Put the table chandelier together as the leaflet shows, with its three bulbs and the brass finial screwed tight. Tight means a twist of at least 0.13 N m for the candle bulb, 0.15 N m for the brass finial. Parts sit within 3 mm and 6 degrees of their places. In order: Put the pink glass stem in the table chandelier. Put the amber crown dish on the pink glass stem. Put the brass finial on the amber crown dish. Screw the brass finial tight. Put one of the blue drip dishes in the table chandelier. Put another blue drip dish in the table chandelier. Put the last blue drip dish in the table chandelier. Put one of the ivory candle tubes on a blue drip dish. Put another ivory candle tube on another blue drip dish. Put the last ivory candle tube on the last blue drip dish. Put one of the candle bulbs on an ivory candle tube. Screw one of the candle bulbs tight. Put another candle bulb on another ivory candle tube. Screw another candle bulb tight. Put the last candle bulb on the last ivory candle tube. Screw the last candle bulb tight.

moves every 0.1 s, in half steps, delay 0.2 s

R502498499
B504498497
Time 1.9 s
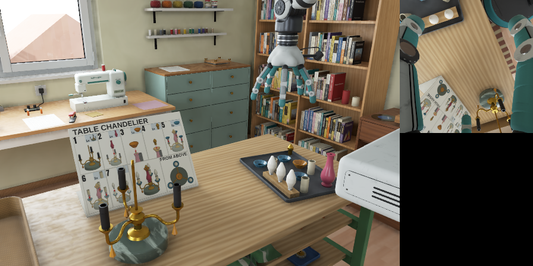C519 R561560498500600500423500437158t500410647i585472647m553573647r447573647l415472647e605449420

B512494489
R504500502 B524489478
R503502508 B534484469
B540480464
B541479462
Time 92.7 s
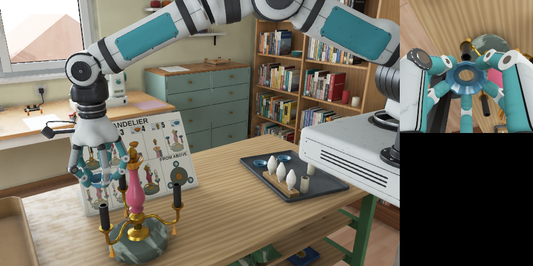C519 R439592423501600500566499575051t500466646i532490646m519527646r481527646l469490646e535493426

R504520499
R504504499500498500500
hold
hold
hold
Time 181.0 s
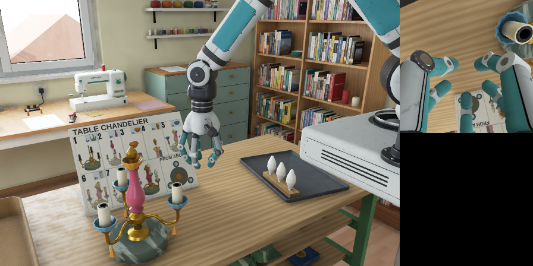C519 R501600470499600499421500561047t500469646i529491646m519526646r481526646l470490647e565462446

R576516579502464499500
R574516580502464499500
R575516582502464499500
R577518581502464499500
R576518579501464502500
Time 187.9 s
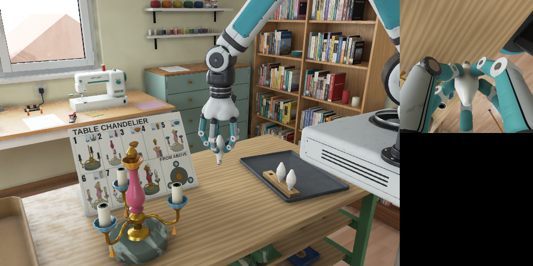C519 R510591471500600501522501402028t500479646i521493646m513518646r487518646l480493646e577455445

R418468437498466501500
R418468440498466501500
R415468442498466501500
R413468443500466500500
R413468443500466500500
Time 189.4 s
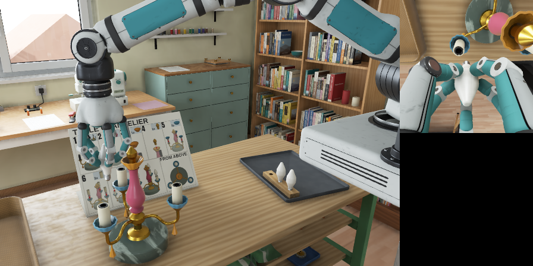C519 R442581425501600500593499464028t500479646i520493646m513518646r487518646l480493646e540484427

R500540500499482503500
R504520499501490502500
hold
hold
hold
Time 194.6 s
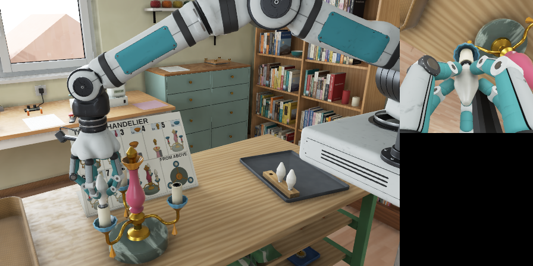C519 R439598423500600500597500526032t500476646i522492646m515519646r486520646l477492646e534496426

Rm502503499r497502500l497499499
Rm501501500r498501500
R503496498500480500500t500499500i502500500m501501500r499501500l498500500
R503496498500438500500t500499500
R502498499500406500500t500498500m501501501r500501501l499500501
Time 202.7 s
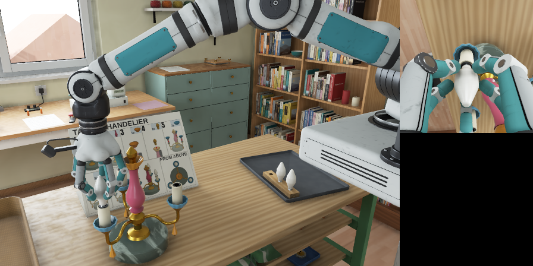C519 R439599423500600500537500593039t500473646i526492646m516522646r484522646l474491646e534496426

R503496501500392500500
R503496501500394500500
R504498499501394502500i501499500
R504498499501392502500
R503496498502392499500
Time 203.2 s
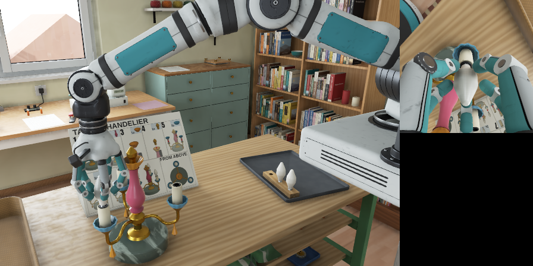C519 R439599423500600500443500582040t500472647i526492646m516523647r484523646l473491647e534496426

R502498499502392499500
R502498499500392500500
R504498499500392500500
R504496499501392502500
R504498499501394502500
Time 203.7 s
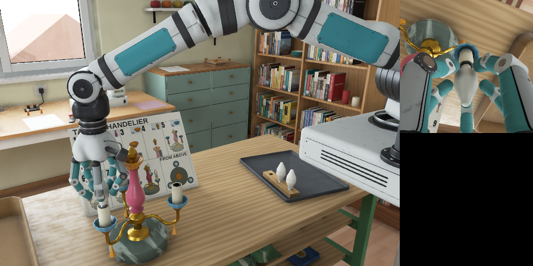C519 R439599423500600500400500496040t500472647i527491646m516523647r484523646l473491647e534496426

R504498499500394500500
R502498499500392500500
R502496499500392500500
R504498499501392502500
R504498499501392502500
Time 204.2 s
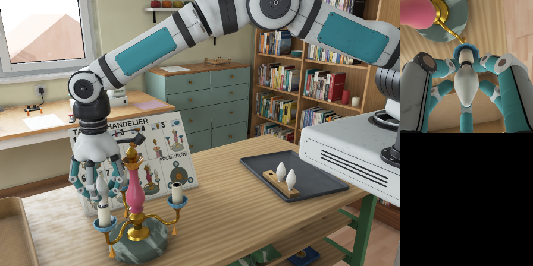C519 R439599423500600500448500414040t500472647i527491646m516523647r484523646l473491647e534496426

R504496499502392499500
R503496501502392499500
R502498499500394500500
R503498498499394503500t500501500i499501500m499499500r500499500l502500500
R504498499501392502500t500504500i496502500m497496500r502497500l505501500
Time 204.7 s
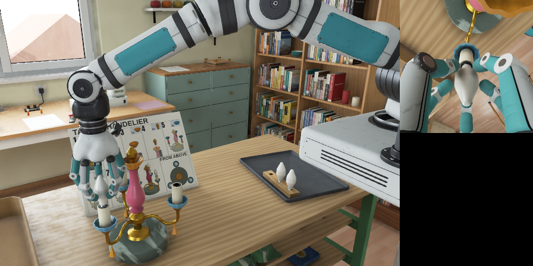C519 R439599423500600500544500410040t500472647i527491646m516523647r484523646l473491647e534496426

R504496499500394500500t500505500m497495500r502496500l505502500
R504498499500424500500t500505500i495501500r503496500l505502500
R503498501500466500500t500501500i498500500m499498499r501499500l502501499
Rt500504498i494502497m496493496r504495497l507502496
Rt500506496i490503495m493490494r506492495l511504494
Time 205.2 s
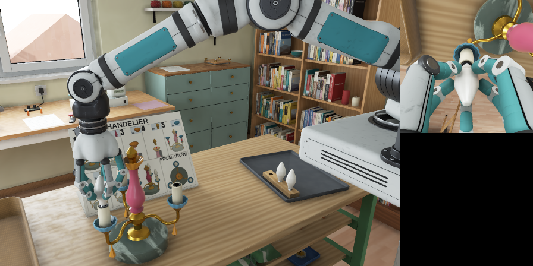C519 R439599423500600500598500478032t500476647i523492647m514520647r485520646l477493647e534496426

Rt500507496i490503495m493490494r506492495l511504494
R503496501501532502500i490503495m493490494r506492495
R503496501501574502500l511504494
R503496498498600501500m493490494
R502496499498608501500t500507496i489504494m491488493r507490494l513504493
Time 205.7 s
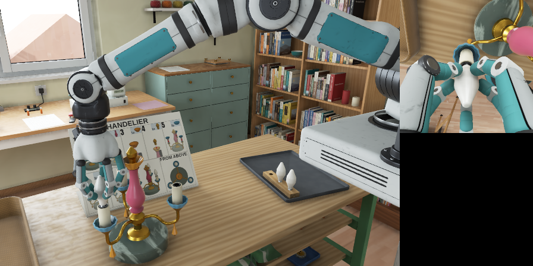C519 R439599423500600500596500474029t500478645i521493646m513519646r487519645l479493646e534496426

R503496501500608500500t500509496i487505493m490487492r507489494l514504493
R502496499500608500500
R502496499500608500500
R503496501500608500500
R502496499500608500500
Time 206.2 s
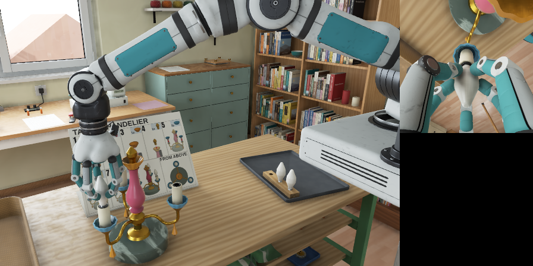C519 R439599423500600500534500406029t500478645i521493645m513518646r487518645l479493646e534496426

R502496499498608501500
R502496499498608501500
R503496501500608500500
R502496499500608500500
R502496499500608500500
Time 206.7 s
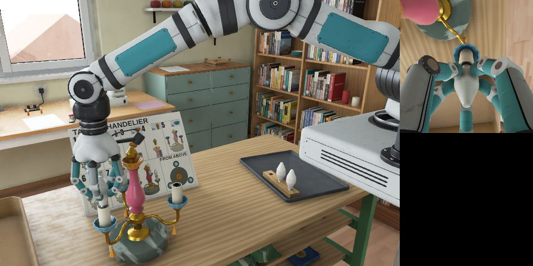C519 R439599423500600500439500421028t500478645i521493645m513518646r487518645l479493646e534496426

R502496499498608501500
R502496499498606501500
R503496501500608500500
R502496499500608500500
R502496499501608502500
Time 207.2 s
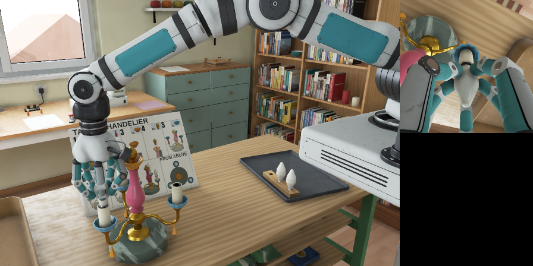C519 R439599423500600500400500507028t500478646i521492645m513518646r487518645l479493646e534496426

R503496501501608502500
R502496499498608501500
R502496499498608501500
R503496501500608500500
R502496499500608500500
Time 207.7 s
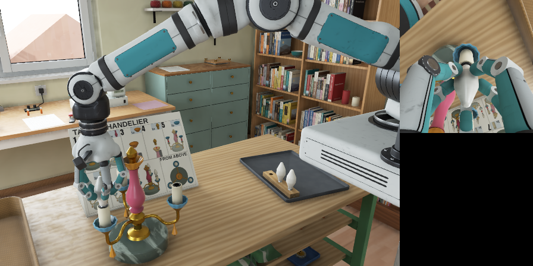C519 R439600423500600500452500588028t500478646i521493645m513518646r486518645l479493646e533496426

R502496499501608502500
R503496501501606502500
R502496499498606501500
R502496499498608501500t500505498i493503497m494493496r504494497l508503496
R503496501500608500500t500501500i499500500m499499500r500499500l501500500
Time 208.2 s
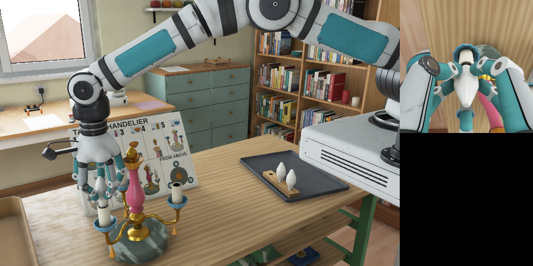C519 R439600423500600500547500588028t500478646i521493645m513518646r486518645l479493646e533496426

R503496501500592500500t500499500i501500500m501500500r499500500l499500500
R503496498500552500500m501500500
Rt500499499i501500499m500500499r500500499l500499499
R504498499t500499499m500501499r500500499l499499499
Rt500497500i502499500m501502499r499502499l498499500
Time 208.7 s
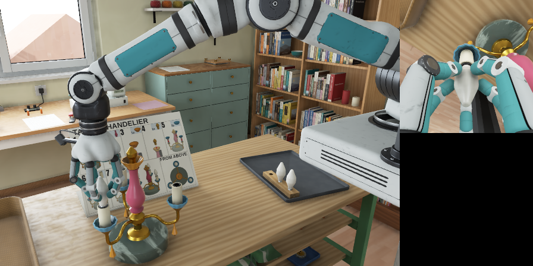C519 R439599423500600500597500526032t500476646i522492646m514520647r485520646l477493646e534496426

R504498499501484502500
R504498499501444502500t500499500r499501500
R503498498500410500500t500499501i502500501r499501501l498499501
R502498499500396500500t500498501i502500501m501501501
R503498501500396500500r500501501
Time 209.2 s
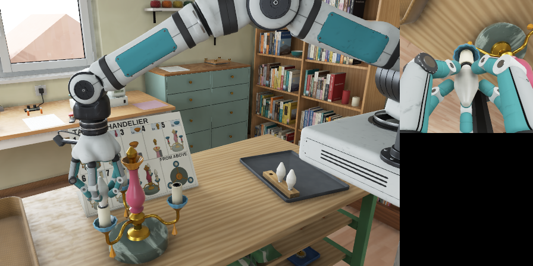C519 R439600423499600500591501542037t500474646i524492646m515521646r484521645l475492646e534496426

R504496499500396500500i502499500l499500500
R504496499501394502500m501501500l499500500
R504498499501394502500r500501500
R504498499500396500500
R502498499500396500500
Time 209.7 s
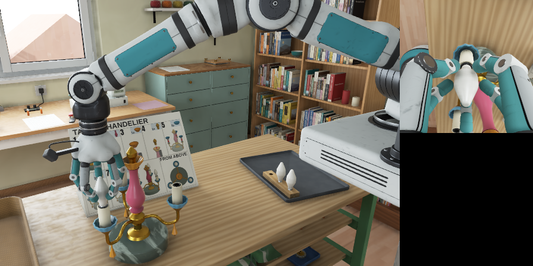C519 R439599423499600500517500599040t500472646i527491646m516523647r484522646l474491647e534496426

R503498501500396500500
R504498499503394501500
R504496499501394502500
R503496498500396500500
R503498501500396500500
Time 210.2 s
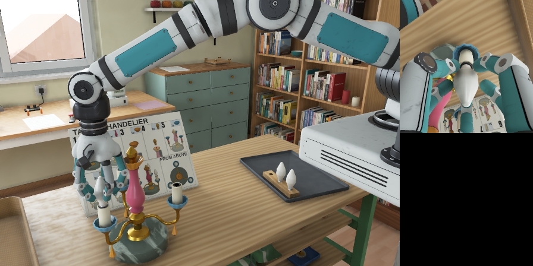C519 R439600423500600500429500570041t500472646i527491646m517523647r484523646l473491647e534496426

R503498501500394500500
R503498501500394500500
R503498498501396502500
R503498498501396502500
R504496499503396501500
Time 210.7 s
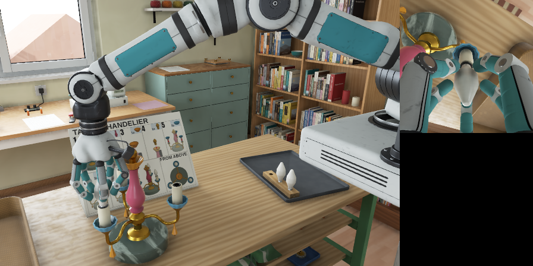C519 R439599423500600499402500480041t500472646i527491646m517523647r484523646l473491647e534496426

R503496501502396499500t500502500i498501500m498498500r501498500l503501500
R503498498500394500500t500505500i495502500m497496500r502496500l505502500
R504498499500410500500i496502500
R504496499501452502500t500505500i496501500m497496500r503496500l505502500
R503496501500486500500t500499500i496501500m497496500r503496500l505501500
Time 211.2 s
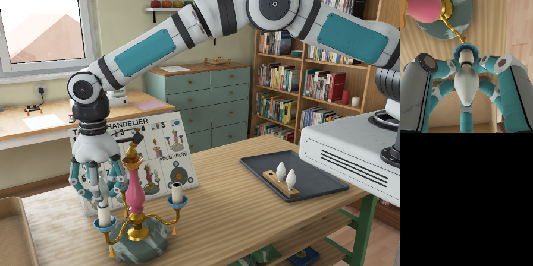C519 R439600423500600500460500408037t500474646i526492646m516522647r484522646l475492647e533496426

R502498499500498500500t500499500i496501500m500499500r503496500l501500500
Rt500505498i495501498m497495497r503496498l506502497
R504498499500516500500t500510496i489504494m493490493r507491494l512505493
R504498499500556500500t500512495i486505492m491487492r508489492l515506492
R504498499500590500500t500508496i489504494m493490494r506491494l512504494
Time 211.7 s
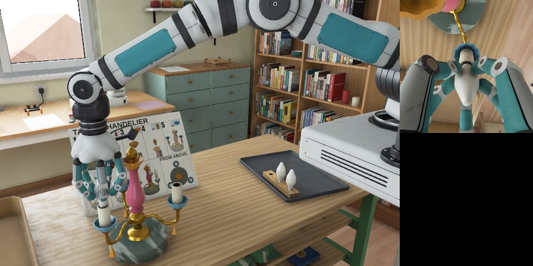C519 R439599423500600500481500402031t500476647i523492647m514519647r487518647l479492647e533496426

R503498498500604500500t500509496i488504494m492490494r507490494l513504493
R503498498498606501500t500510495i486505493m490488493r508488493l515504492
R503498498498606501500t500511495i485506492m489487492r509487492l517505491
R503498498500604500500
R502498499500588500500
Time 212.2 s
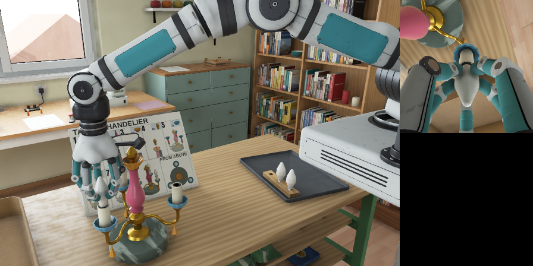C519 R439600423500600500419500441029t500478646i522493646m514518646r487518646l479493646e534496426

R502498499500572500500
R502496499500564500500
R503496498498562501500i485508492r507486492l517503492
R503498498499562503500
R502498499501562502500i486510492m486489492r505485492l517500492
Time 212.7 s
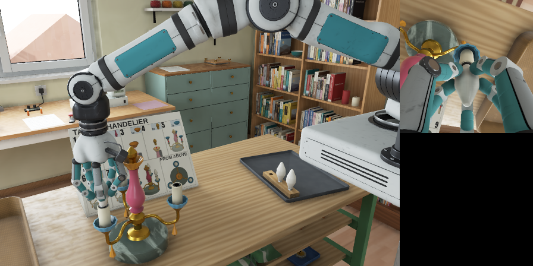C519 R439600424500600500401500514028t500478646i521491646m515517646r489519646l479495646e533497426

R502496499500562500500
R504498499500482500500t500512494i489514492m483492492r502483492l518496491
Ri491516492m482494492r501481492l520492491
hold
Ri491512493m486492492r504484492l521495490
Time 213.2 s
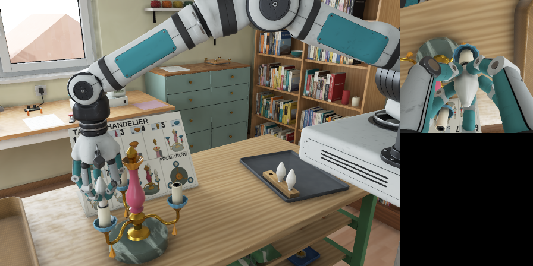C519 R439600423500600500411500546028t500478646i519490646m516515646r490520646l478498647e534496426

hold
R504498499500500500500i490504495m486493492r505483491l522495490
hold
hold
Ri490503496m487494493
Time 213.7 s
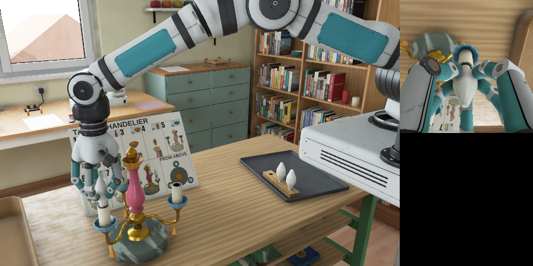C519 R439600423500600500407500538028t500478646i520498645m513517646r487519646l477495647e534496426

Rt500509496i493502497m492494496r505488494l516498493
Rt500503499i498501499m497499499r501496499l505499499
R506498501t500499500i501500500m501500500r500501500l500499500
Rm500501500
Rt500499499i501500499m500501499r499500499l500499499
Rm500501499r499500499l499499499
Rt500497500i503499500m501503500r497502500l497499500
Rt500496500i504498500m502504500r497503500l496499500
hold
Ri502498501r499501500l498499500
